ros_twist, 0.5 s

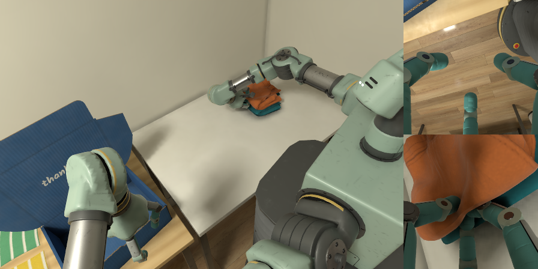R 581 -354 39, -3 -78 -62, 2 62 -79, 4, tips 0 -21 144, 3 -1 143, -6 -2 144. L 331 400 250, 0 0 -100, 0 -100 0, 59, tips 0 38 147, 33 -19 147, -33 -19 147. Base. Camera 30 429 785, 54 -46 -71, -73 -68 -11

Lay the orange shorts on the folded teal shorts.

right_twist: {linear: {x: -0.002, y: 0.003, z: -0.001}, angular: {x: 0.00, y: 0.00, z: 0.04}}
right_gripper: {position: 0.027}
right_thumb: {thumb_x: 0.000, thumb_y: -0.002, thumb_z: 0.003}
right_index: {index_x: 0.004, index_y: 0.002, index_z: 0.009}
right_middle: {middle_x: -0.006, middle_y: 0.002, middle_z: 0.007}
left_twist: {linear: {x: 0.000, y: 0.000, z: 0.000}, angular: {x: 0.00, y: 0.00, z: 0.00}}
left_gripper: {position: 0.060}
left_thumb: {thumb_x: 0.000, thumb_y: 0.000, thumb_z: 0.000}
left_index: {index_x: 0.000, index_y: 0.000, index_z: 0.000}
left_middle: {middle_x: 0.000, middle_y: 0.000, middle_z: 0.000}
cmd_vel: {linear: {x: 0.000, y: 0.000}, angular: {z: 0.000}}
